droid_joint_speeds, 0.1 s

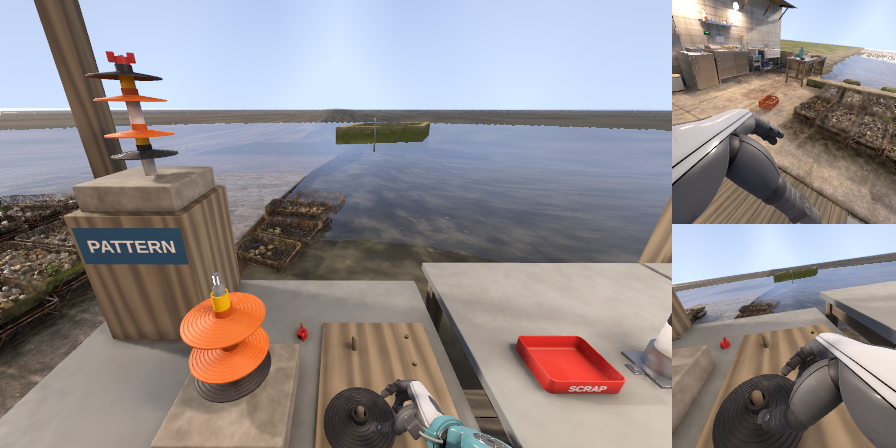R joints 17 51 -41 122 -8 -52 125, 503 -211 65, 47 57 -67, 77 -64 0, 36, tips 15 12 124, 15 81 125, 6 44 74. L joints 8 139 20 138 -87 102 12, 379 423 417, 59 39 -70, 55 -83 0, 96, tips 15 12 123, 21 -106 124, 4 -106 125. Torso joints 246. Base. Head -16 23. Camera 182 -25 605, 89 -25 -39, -27 -96 0

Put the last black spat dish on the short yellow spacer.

[0.09, -0.23, -0.08, -0.21, -0.08, 0.02, -0.07, 0.63, 0.000, 0.000, 0.000, 0.000, 0.000, 0.000, 0.000, 0.000, 0.000, 0.00, 0.00, 0.00, 0.00, -0.01, 0.00, 0.00, 0.00, 0.000, 0.000, 0.000, 0.000, 0.000, 0.000, 0.000, 0.000, 0.000, 0.000, 0.000, 0.000, 0.00, 0.00, 0.00]
